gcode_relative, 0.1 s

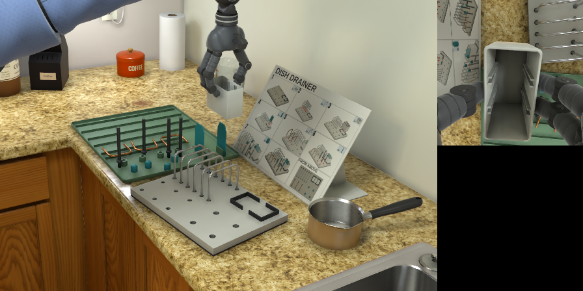R 832 -275 266, 5 1 -100, -93 37 -4, 51, tips 0 -38 176, 15 36 178, -15 36 178. Base. Camera -489 -1189 839, 74 52 -43, 59 -81 4

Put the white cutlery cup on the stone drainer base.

G91 G1 X-14.5 Y-19.3 Z-3.8 A0.1 B-0.6 C0.8 S36.2
